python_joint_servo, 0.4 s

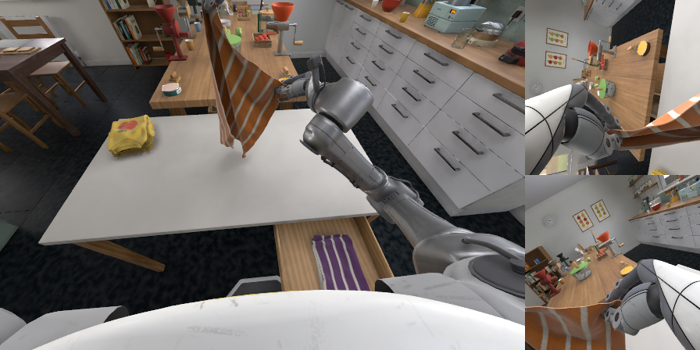R joints 38 32 -30 137 8 -88 117, 625 -100 1154, 53 73 -44, 81 -58 3, 0, tips 19 50 132, 25 60 136, 6 57 135, -11 53 132. L joints 143 40 -118 98 91 -65 42, 687 68 1328, 23 59 -77, -91 42 5, 0, tips 18 -47 133, 26 -58 135, 6 -55 134, -11 -52 132. Torso joints 723. Base. Camera 130 -8 1413, 60 -5 -80, -9 -100 0
right.servo_j([0.660, 0.552, -0.522, 2.389, 0.144, -1.538, 2.035])
right.gripper.move(0.000)
right.move_thumb(0.019, 0.050, 0.132)
right.move_index(0.025, 0.060, 0.136)
right.move_middle(0.006, 0.057, 0.135)
right.move_ring(-0.011, 0.053, 0.132)
left.servo_j([2.488, 0.693, -2.060, 1.714, 1.591, -1.131, 0.736])
left.gripper.move(0.000)
left.move_thumb(0.018, -0.047, 0.133)
left.move_index(0.026, -0.058, 0.135)
left.move_middle(0.006, -0.055, 0.134)
left.move_ring(-0.011, -0.052, 0.132)
torso.move(0.723)
base.move(0.000, 0.000, 0.000)

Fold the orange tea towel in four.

right.servo_j([0.798, 0.718, -0.417, 2.432, 0.556, -1.670, 1.950])
right.move_thumb(0.019, 0.065, 0.124)
right.move_index(0.022, 0.046, 0.130)
right.move_middle(0.006, 0.051, 0.132)
left.servo_j([2.426, 0.784, -2.005, 1.724, 1.620, -1.011, 0.671])
left.move_thumb(0.019, -0.064, 0.125)
left.move_index(0.023, -0.047, 0.130)
left.move_middle(0.006, -0.051, 0.132)
torso.move(0.725)
